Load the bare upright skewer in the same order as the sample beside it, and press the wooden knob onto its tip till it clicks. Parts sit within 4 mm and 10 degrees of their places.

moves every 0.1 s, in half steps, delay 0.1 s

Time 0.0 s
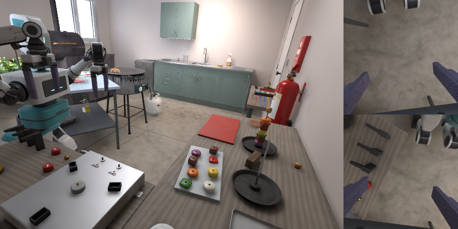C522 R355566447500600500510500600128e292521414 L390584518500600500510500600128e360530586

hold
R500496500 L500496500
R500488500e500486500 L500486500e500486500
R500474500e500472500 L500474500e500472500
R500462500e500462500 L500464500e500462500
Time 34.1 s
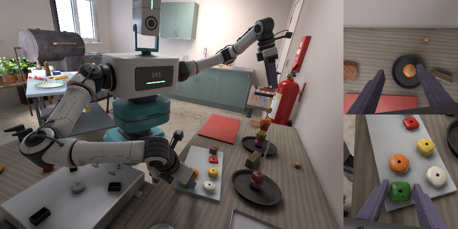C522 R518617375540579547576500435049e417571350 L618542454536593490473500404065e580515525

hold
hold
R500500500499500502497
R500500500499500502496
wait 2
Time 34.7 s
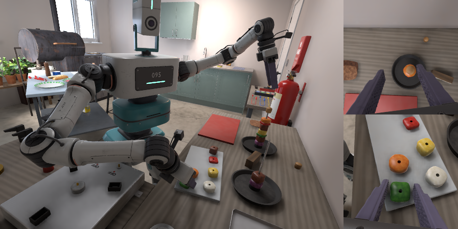C522 R518617375539579547576500435049e417571350 L618542454536593490473500404065e580515525

R500500500501500498497
hold
R500500500500500500497
hold
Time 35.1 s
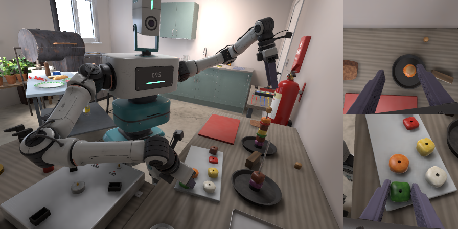C522 R518617375540579547576500435041e417571350 L618542454536593490473500404065e580515525

R500500500
hold
R500500500500500500497
R500500500500500500496
R500500500500500500508
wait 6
R500478500
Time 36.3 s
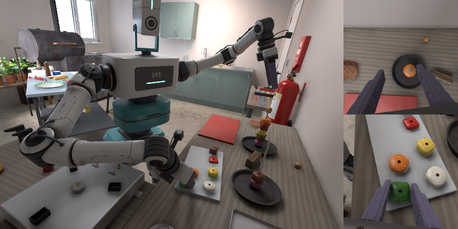C522 R518617375540579547576500435039e417571350 L618542454536593490473500404065e580515525

R502454501
R509428499
R521410501500504500500
R542406502500510500500
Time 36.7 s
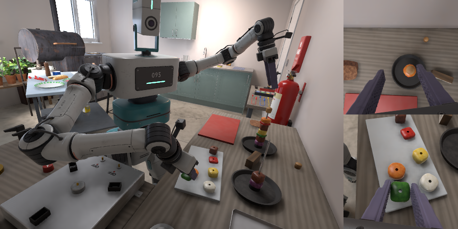C522 R520602375540579546575500434039e420565348 L618542454536593490473500404065e580515525

R563412501500514500500
R578422500502516501500
R587428501500518500500
R589430502500520500500
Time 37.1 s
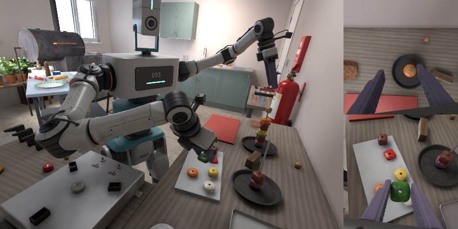C522 R536585375545579542567501426039e436557347 L618542454536593490473500404065e580515525

R587430501499520497500
R587430501499520497500
R589430502501520498500
R596440500501524498500
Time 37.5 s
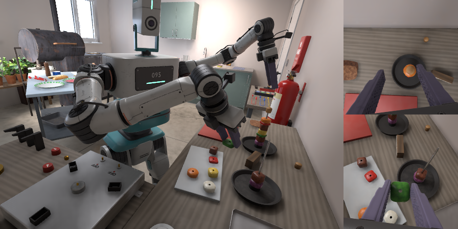C522 R556569376550579535556501417039e453547350 L618542454537593490473500404065e580515525

R600452500498528499500
R601472498498532499500
R596490498499532497500
R575502497499526497500
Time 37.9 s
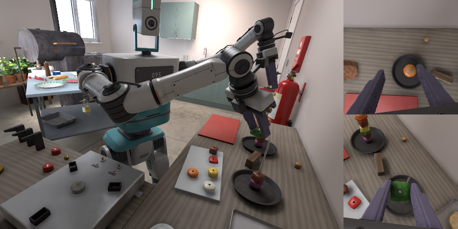C522 R577562376556579523537501407039e469537360 L618542454537593490473500404065e580515525

R548504496499518497500
R522504497499510497500
hold
hold
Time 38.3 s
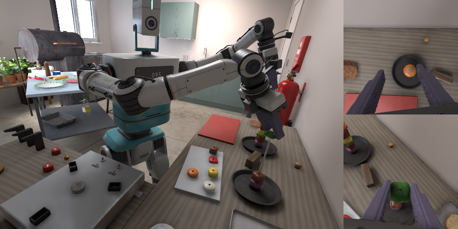C522 R583563376559579517528500404039e473536364 L618542454536593490473500404065e580515525

hold
R500512500
R500524500
R500530500
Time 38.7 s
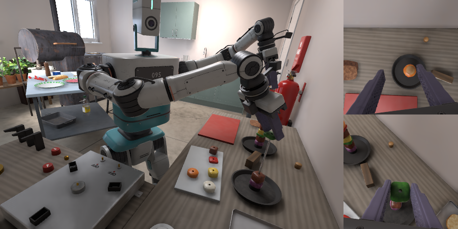C522 R583566376559579517528500404039e473538363 L618542454536593490473500404065e580515525

R500534500
R500552500
R500572500
R500588500
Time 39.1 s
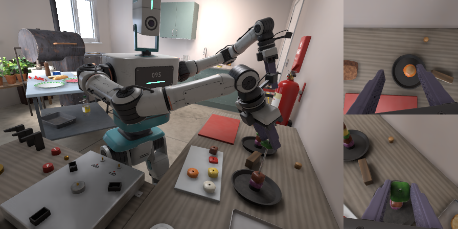C522 R584577376559579517528500404039e471544362 L618542454536593490473500404065e580515525

R500596500
R500590500
R500580500
R498558499
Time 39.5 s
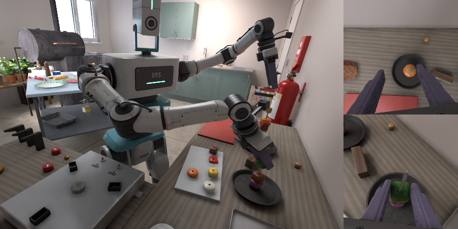C522 R584596376559579518529500404039e469554362 L618542454536593490473500404065e580515525

R499538497
R500518500
hold
hold
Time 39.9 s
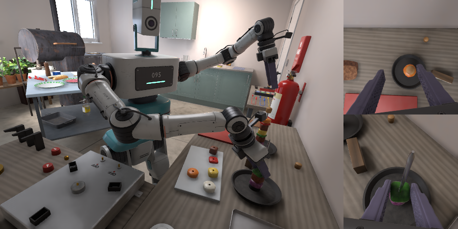C522 R583602376559579518528500404039e469557363 L618542454536593490473500404065e580515525

hold
R500500500500500500510
R500500500500500500507
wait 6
R491486497
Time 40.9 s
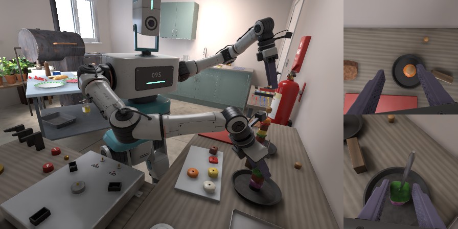C522 R583602376559579518528500404046e469557363 L618542454536593490473500404065e580515525

R477472494
R457462495500504500500
R442462501500506500500
R429480513499510502500e440508466
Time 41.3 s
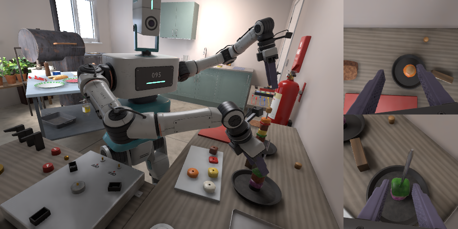C522 R577595375560579516527500404046e461555356 L618542454536593490473500404065e580515525

R423504526501516503500
R421524536502520501500
R423534538500520500500
R429536538500518500500
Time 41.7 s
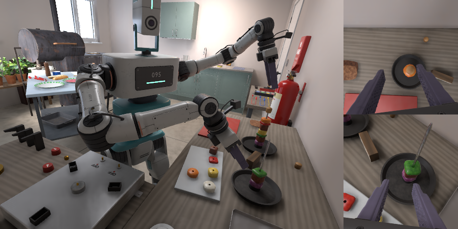C522 R560597381561579509514500401046e448560351 L618542454536593490473500404065e580515525

R437534535502516501500
R454526528501512503500
R471516517501508503500
R485508507
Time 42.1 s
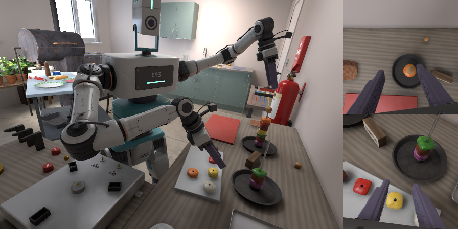C522 R548603387562579502503500400046e442564350 L618542454536593490473500404065e580515525

R495504502500502500500
hold
hold
R500514500
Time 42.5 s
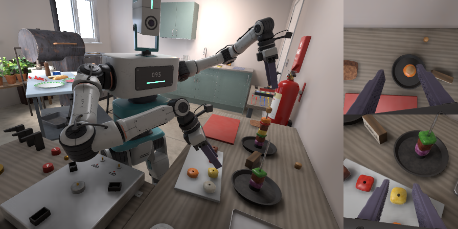C522 R547604388562579501501500400046e441565350 L618542454536593490473500404065e580515525

R500532500
R500544500
R502546501
R500542500
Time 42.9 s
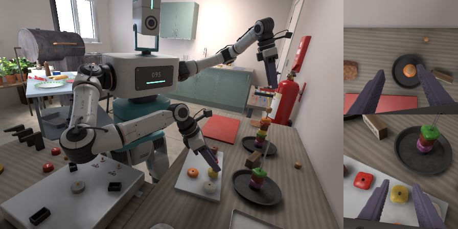C522 R547611388562579501502500400046e440569352 L618542454536593490473500404065e580515525

R500532500
R500518500
hold
hold
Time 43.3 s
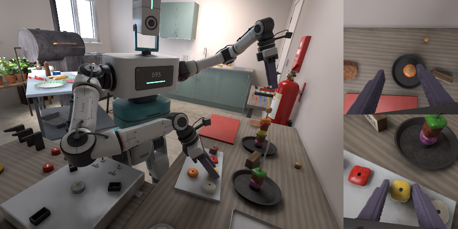C522 R547616388562579501502500400046e439571353 L618542454536593490473500404065e580515525

hold
R500500500499500502497
R500500500499500502496
hold
hold
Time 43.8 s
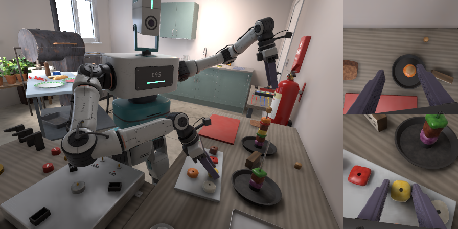C522 R547616388561579501502500400043e440571353 L618542454536593490473500404065e580515525

R500500500501500498497
hold
R500500500500500500497
hold
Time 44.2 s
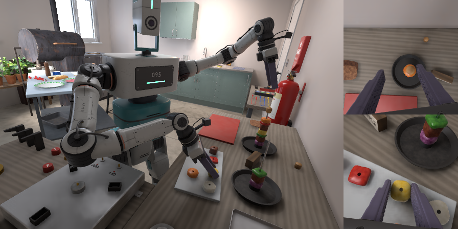C522 R547616388562579501502500400037e439571353 L618542454536593490473500404065e580515525

R500500500500500500497
hold
hold
hold
R500480500
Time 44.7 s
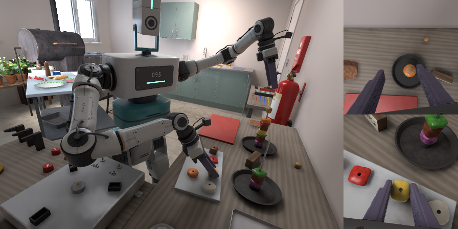C522 R547616388561579501502500400036e439571353 L618542454536593490473500404065e580515525

R501456498
R505430498500498500500
R509412499
R519404494500496500500e529444489
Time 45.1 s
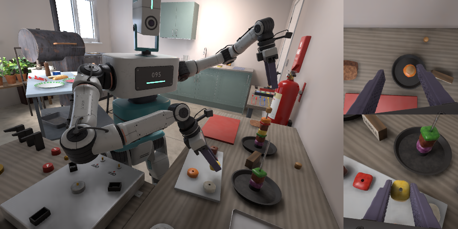C522 R548600388561579502503500400036e442565351 L618542454536593490473500404065e580515525

R529404489500494500500
R541404485500492500500
R548408485500492500500
R548410483500492500500
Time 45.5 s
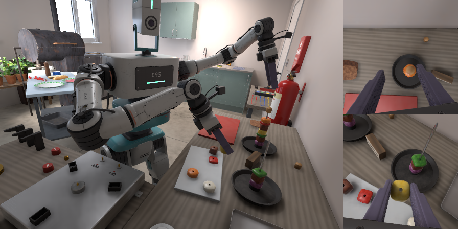C522 R556582385561579505508500400036e451552350 L618542454536593490473500404065e580515525

R551410482500492500500
R561418479500488500500
R570434476498484499500
R577460474498482499500
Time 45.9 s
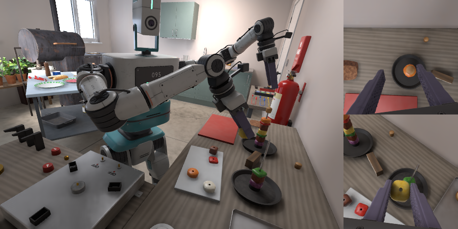C522 R571563380560580512519500402036e462541355 L618542454537593490473500404065e580515525

R580482473501482498500
R564498476501486498500
R542504483499492497500
R520504490
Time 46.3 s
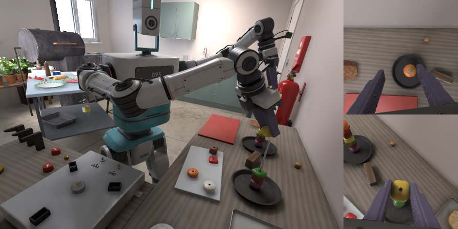C522 R583562376558579518528501404036e473536364 L618542454537593490473500404065e580515525

R506502496
hold
hold
R501512498
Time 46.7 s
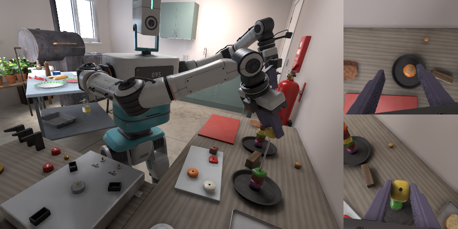C522 R583562376559579517528500404036e474536364 L618542454536593490473500404065e580515525

R501522498
R501528498
R500532500
R499548502
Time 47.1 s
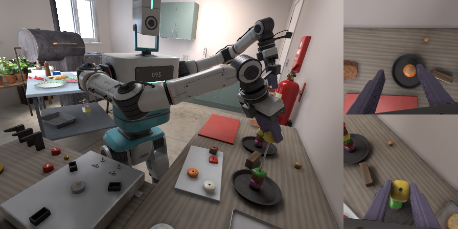C522 R584568376559579517528500404036e473540363 L618542454536593490473500404065e580515525

R500564500
R501580498
R501588498
R500586500
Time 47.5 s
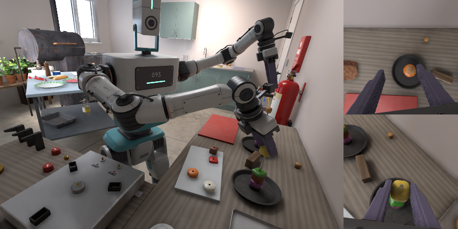C522 R584585376559579517528500404036e471549362 L618542454536593490473500404065e580515525

R500576500
R498554499
R498534499
R500516500
